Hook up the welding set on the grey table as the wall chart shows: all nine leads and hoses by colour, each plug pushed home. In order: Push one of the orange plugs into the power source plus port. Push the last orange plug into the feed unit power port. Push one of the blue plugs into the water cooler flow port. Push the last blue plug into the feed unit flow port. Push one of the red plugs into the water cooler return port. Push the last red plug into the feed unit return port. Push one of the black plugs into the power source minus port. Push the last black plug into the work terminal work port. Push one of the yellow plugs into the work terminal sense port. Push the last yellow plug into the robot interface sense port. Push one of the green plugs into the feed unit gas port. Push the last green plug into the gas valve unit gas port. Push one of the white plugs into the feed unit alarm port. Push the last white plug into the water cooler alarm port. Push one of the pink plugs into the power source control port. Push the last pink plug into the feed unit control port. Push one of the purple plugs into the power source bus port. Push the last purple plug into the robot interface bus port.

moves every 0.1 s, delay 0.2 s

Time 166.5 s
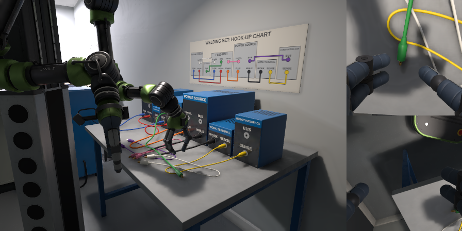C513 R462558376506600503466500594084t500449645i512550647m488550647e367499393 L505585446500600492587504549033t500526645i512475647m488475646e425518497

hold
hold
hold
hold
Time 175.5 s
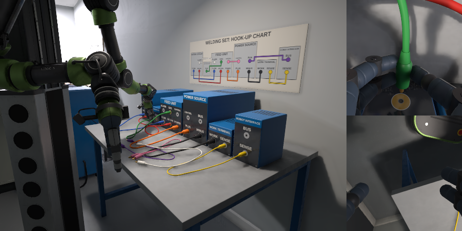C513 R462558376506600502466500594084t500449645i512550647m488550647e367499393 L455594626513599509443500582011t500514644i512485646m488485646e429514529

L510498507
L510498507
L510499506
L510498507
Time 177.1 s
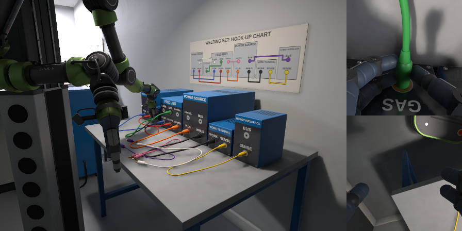C513 R462558376506600502466500594084t500449645i512550647m488550647e367499393 L461594630514599510443500582011t500514644i512485646m488485646e432511535

hold
hold
hold
Lt500487495i500510496m500510496
Lt500501500i500501500m500501500
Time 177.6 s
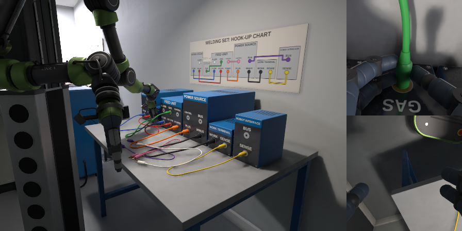C513 R463558377506600502466500594084t500449645i512550647m488550647e367499393 L461594630515598510443500582011t500514644i512485646m488485646e432512533

Lt500501500i500499500m500499500
Lt500502500i500498500m500498500
Lt500503500i500497500m500496500
Lt500508500i500492500m500492500
Lt500508501
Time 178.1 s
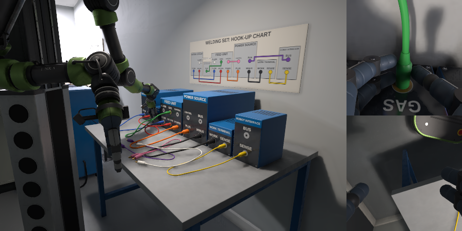C513 R462558376506600502466500594084t500449645i512550647m488550647e367499393 L460593630514598510443500582017t500517644i512482647m488483647e432512533

Lt500506501m500495500
hold
Lt500502500
hold
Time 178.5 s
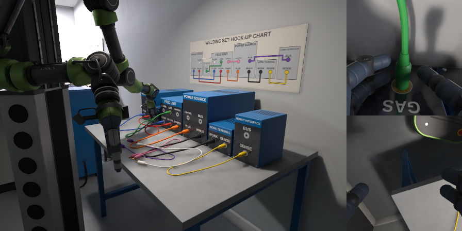C513 R462558376506600502466500594084t500449645i512550647m488550647e367499393 L460593630514598510443500582033t500526645i512475647m488476647e432512533

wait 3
L496491497
L491478493
L485463485
L482452475
L483449463499498500500
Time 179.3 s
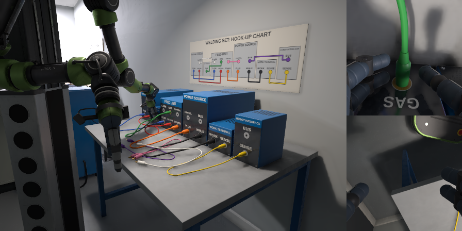C513 R462558377506600502466500594084t500449645i512550647m488550647e367499393 L459589629514598510443500582033t500526645i512475647m488475647e429514529

L488454450499495500500
L495463440498491500500
L501472433498487500500
L508479430497484501500
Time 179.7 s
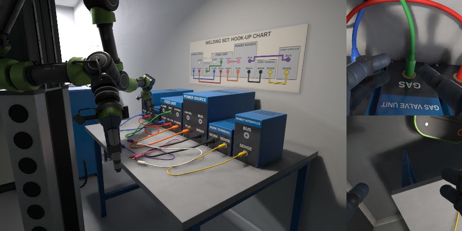C513 R462558376506600502466500594084t500449645i512550647m488550647e367499393 L454573615514598511441500580033t500526645i512475647m488475647e424517513

L513484429497482500500
L520488431496481500500
L526492433496480500500
L532495436497479499500
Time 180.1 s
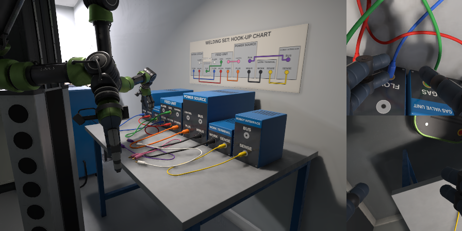C513 R462558376506600502466500594084t500449645i512550647m488550647e367499393 L457565592512599511426501568033t500526645i512475647m488475647e417518499

L537498437498480498500
L539500439500483493500
L540501439503487487500
L538501439504489482500
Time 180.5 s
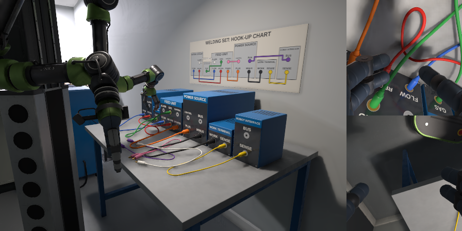C513 R462558376506600502466500594084t500449645i512550647m488550647e367499393 L468564569511599512412504548033t500526645i512475647m488475647e413518497

L537501439502488478500
L533503439497485477500
L527506439492481478500
L517511439488479481500
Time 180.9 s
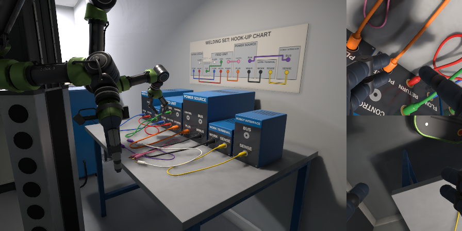C513 R462558376506600502466500594084t500449645i512550647m488550647e367499393 L482564549529594520409521535033t500526645i512475647m488475647e403517495

L505515441485477486500
L494518443483475491500
L486521445482475496500
L481523445482475501500
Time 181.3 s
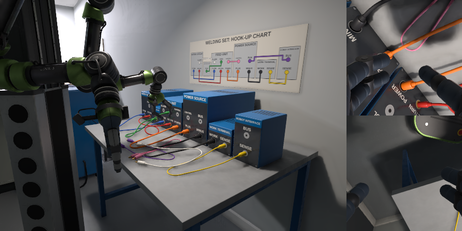C513 R462558376506600502466500594084t500449645i512550647m488550647e367499393 L488567528544588518410543508033t500526645i512475647m488475647e395515497

L479525444483476505500
L478526443485478509500
L477527441487480513500
L478526443490484515500
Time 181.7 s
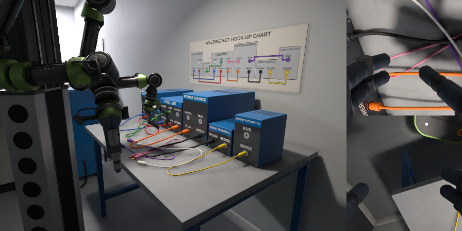C513 R462558376506600503466500594084t500449645i512550647m488550647e367499393 L482575509538591513413540473033t500526645i512475647m488475647e390513501

L479524446494488516500
L482520454497492515500
L485516462499496513500
L489512474500498509500
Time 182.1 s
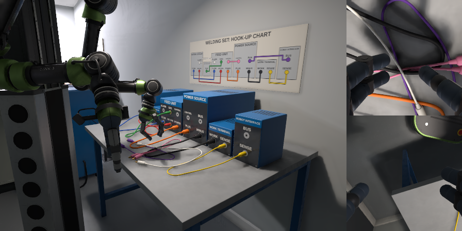C513 R462558376506600502466500594084t500449645i512550647m488550647e367499393 L474584489521597509414522453033t500526645i512475647m488475647e395515507

L494507485
hold
L499501499499500501500
L500500500
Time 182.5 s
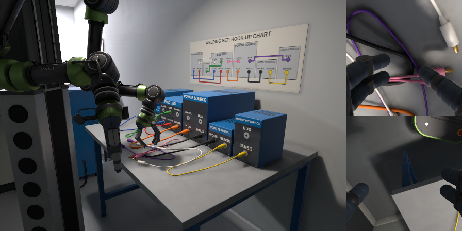C513 R462558376506600503466500594084t500449645i512550647m488550647e367499393 L471588481511599510414514451033t500526645i512475647m488475647e399516508

hold
B500500501
B501500507
B504501520
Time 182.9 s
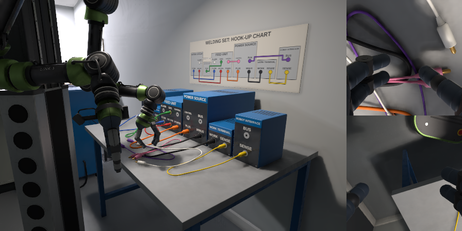C513 R462558376506600503466500594084t500449645i512550647m488550647e367499393 L471588480510599509414513451033t500526645i512475647m488475647e399516508

B506503534
B508504546
B510504556
B512505565
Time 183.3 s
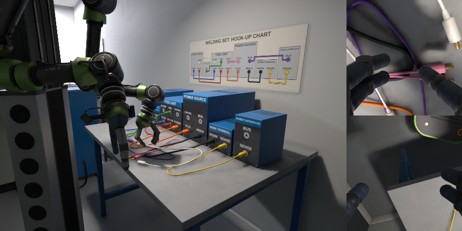C513 R469558381506600503459499591084t500449645i512550647m488550647e375499391 L469588486509599510418513445033t500526645i512475647m488475647e395516509

B512506571
B513506573
B513505572
B512505569
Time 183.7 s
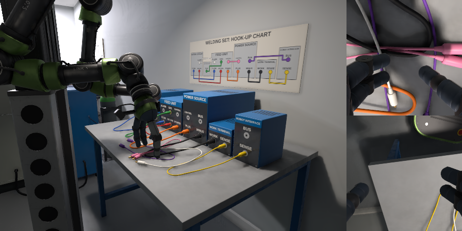C513 R486558399505600504441500581084t500449645i512550647m488550647e392499389 L465588502507599512431513429033t500526645i512475647m488475647e387516509

B510505563
B509504554
B508503542
B506502530
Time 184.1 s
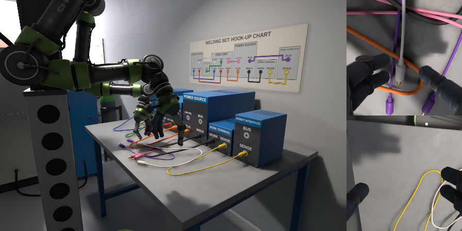C513 R499558420504600505426500567084t500449645i512550647m488550647e408499391 L457588516505599513447513417033t500526645i512475647m488475647e380516507

B503501516
hold
hold
hold
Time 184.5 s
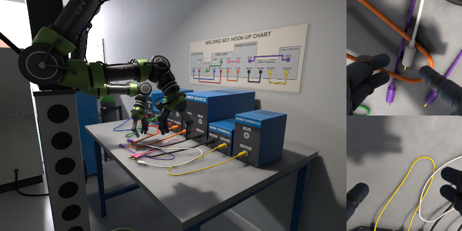C513 R502558429503600505421500561084t500449645i512550647m488550647e413499392 L454588522504599513453513413033t500526645i512475647m488475647e378516507

hold
hold
hold
L500508501498503501500i500501500m500501500
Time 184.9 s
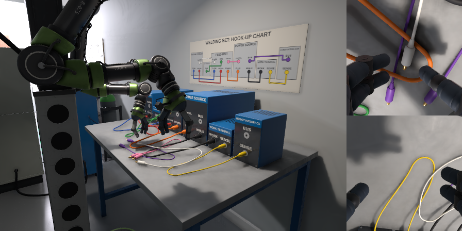C513 R502558428504600505421500562084t500449645i512550647m488550647e412499392 L454588521504599513453513413033t500526645i512475647m488475647e378516507

L499515501496506502500t500493498i500506498m500506498
L499523502495508503500t500497500i500504500m500503500
L499526502494509504500t500494499i500505499m500505499
L500527502495508503500t500487496i500511497m500511497
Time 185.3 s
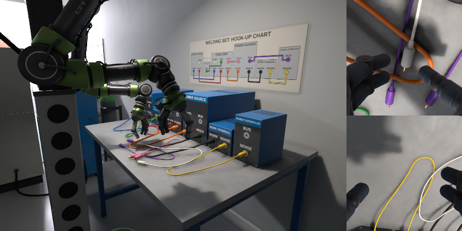C513 R502558428504600505421500562084t500449645i512550647m488550647e412499392 L454591521503599510449510415027t500523644i512478646m488478646e381516507

L500525501497506502500t500498500i500502500m500502500
L499521500t500504502i500497501m500497501
L499517500i500494502m500494502
L499510500
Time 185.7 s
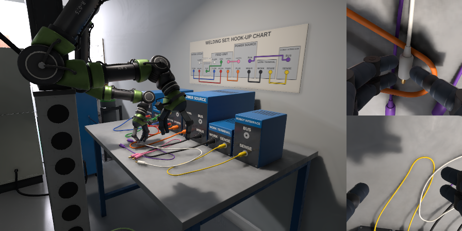C513 R502558428504600505421500562084t500449645i512550647m488550647e412499392 L454600522500600505442504419015t500516643i512484645m488484645e386517508

L500505500500500500500
hold
Lt500502501
Lt500503501
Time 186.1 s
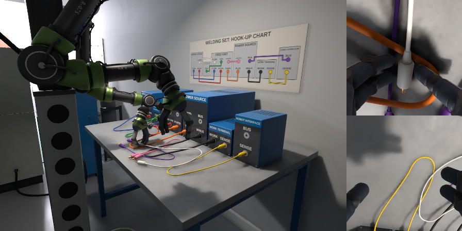C513 R502558428504600505421500562084t500449645i512550647m488550647e412499392 L453603522500600504441503419023t500520645i512480647m488480646e387517509

hold
Lt500497501i500505500m500504500
hold
Lt500496500i500505500m500505500
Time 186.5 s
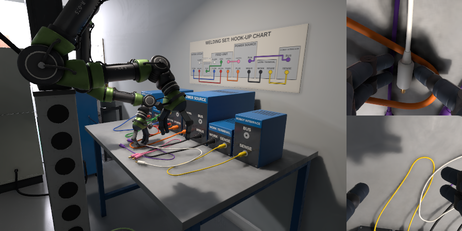C513 R502558428504600505421500562084t500449645i512550647m488550647e412499392 L453603522500600504441503419024t500521645i512480647m488480646e387517509

Lt500495500i500505500m500505500
Lt500495500i500505500
Lt500501500i500505500m500502500
Lt500494497i500505498m500505498
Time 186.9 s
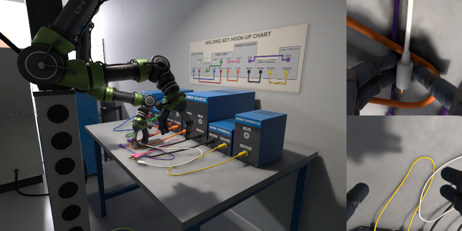C513 R502558428504600505421500562084t500449645i512550647m488550647e412499392 L454603522500600505441504419015t500517646i512484647m488484647e387517509

Lt500483492i500513495m500513495
Lt500474487i500520491m500520491
Lt500473486i500521491m500521491
hold
